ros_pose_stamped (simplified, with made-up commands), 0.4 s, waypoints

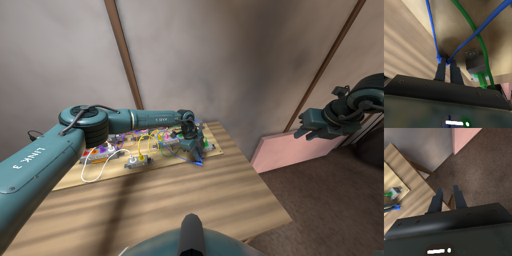R 444 -383 214, 42 -10 -90, -26 -97 -1, 26. L 503 -32 31, -17 -29 -94, 86 -52 0, 12. Base. Head 0 38. Camera 116 0 505, 79 0 -62, 0 -100 0
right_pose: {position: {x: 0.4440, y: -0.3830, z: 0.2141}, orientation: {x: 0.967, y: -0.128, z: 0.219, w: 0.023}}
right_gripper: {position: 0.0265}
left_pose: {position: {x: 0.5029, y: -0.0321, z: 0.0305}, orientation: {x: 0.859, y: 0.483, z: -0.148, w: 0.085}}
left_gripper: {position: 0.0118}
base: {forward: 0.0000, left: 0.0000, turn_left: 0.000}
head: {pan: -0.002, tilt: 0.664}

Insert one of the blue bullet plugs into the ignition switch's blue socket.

right_pose: {position: {x: 0.4441, y: -0.3830, z: 0.2141}, orientation: {x: 0.967, y: -0.128, z: 0.219, w: 0.023}}
left_pose: {position: {x: 0.5265, y: -0.0013, z: 0.0956}, orientation: {x: 0.935, y: 0.354, z: -0.015, w: 0.010}}
left_gripper: {position: 0.0004}
base: {forward: -0.0001, left: 0.0001, turn_left: 0.000}
